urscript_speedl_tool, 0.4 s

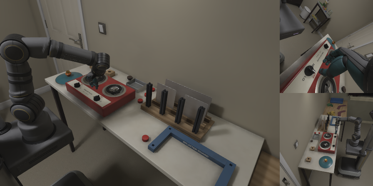R -235 499 788, 5 99 11, -73 -4 68, 21, tips 12 23 104, 17 56 106, 4 56 105. Base. Camera 1543, 1 56 83, 100 -2 0

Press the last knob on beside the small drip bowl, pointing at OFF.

speedl(in_tool([-0.022, 0.004, -0.143, 0.15, -0.44, -0.03]), a=5)
rq_move(184)
set_thumb([0.000, 0.000, 0.000])
set_index([0.000, 0.000, 0.000])
set_middle([0.000, 0.000, 0.000])
set_base([0.000, 0.000, 0.000])
